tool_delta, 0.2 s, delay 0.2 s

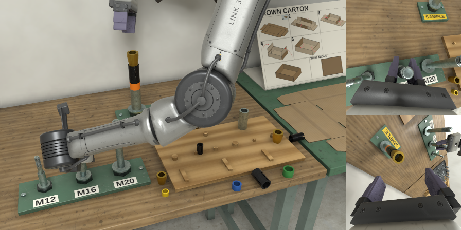R -149 371 1057, -9 91 -41, -11 -41 -90, 94. L -240 578 717, -1 66 75, 100 0 2, 23. Base. Camera 672, 0 55 84, 100 1 0

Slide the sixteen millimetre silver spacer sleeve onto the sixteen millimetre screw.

R500500500 L486500512500499500510 B500500500
